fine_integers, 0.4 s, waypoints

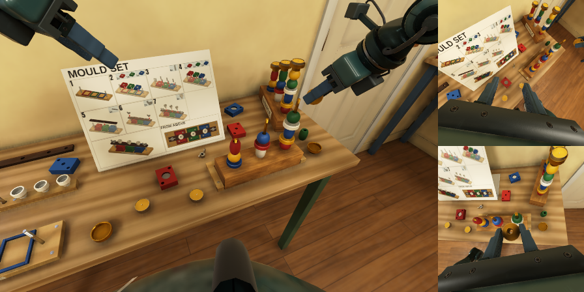R 521 -188 268, 44 34 -83, 61 -79 0, 35. L 428 213 379, 50 -30 -81, -50 -86 1, 51. Base. Camera 111 4 501, 71 4 -70, 5 -100 0
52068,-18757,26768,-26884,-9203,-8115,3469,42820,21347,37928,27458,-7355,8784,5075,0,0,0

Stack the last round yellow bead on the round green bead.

53879,-19629,26372,-26946,-9129,-8131,2947,42842,21373,37881,27462,-7351,8778,5075,-25,90,1
